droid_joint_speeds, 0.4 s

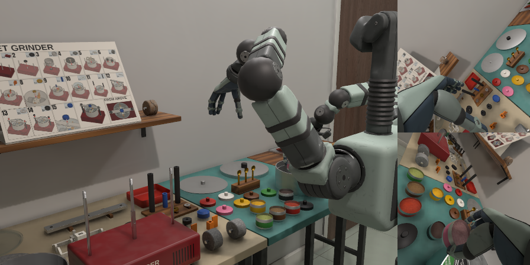R joints 139 53 61 135 49 -3 -46, 405 -129 142, 0 1 -100, 74 67 1, 32, tips 12 8 105, 12 69 105, 5 37 53, -8 35 47. L joints 170 40 64 107 84 -31 -28, 401 211 370, 0 0 -100, -100 0 0, 81, tips 13 10 103, 18 -89 104, 3 -89 105, -11 -90 102. Torso joints 628. Base. Camera -404 984 573, 75 -62 -23, -64 -77 -2

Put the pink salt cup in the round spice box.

[0.20, 0.68, -0.24, -0.10, 0.25, -0.28, -0.77, 0.79, 0.000, 0.000, 0.000, 0.000, 0.000, 0.000, 0.000, 0.000, 0.000, 0.000, 0.000, 0.000, 0.00, 0.00, 0.00, 0.00, 0.00, 0.00, 0.00, 0.00, 0.000, 0.000, 0.000, 0.000, 0.000, 0.000, 0.000, 0.000, 0.000, 0.000, 0.000, 0.000, 0.000, 0.000, 0.000, 0.000]
